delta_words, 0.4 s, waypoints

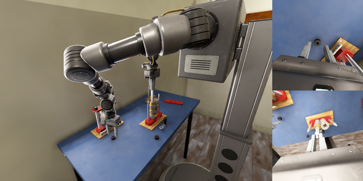R 93 286 768, 0 100 0, 65 0 76, 12. L -166 507 608, 0 100 0, -91 0 42, 44. Base. Camera 553, -2 37 93, 100 5 0

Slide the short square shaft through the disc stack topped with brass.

R right 1 down 35 tipaway 0 close 12 L right 0 B500500500
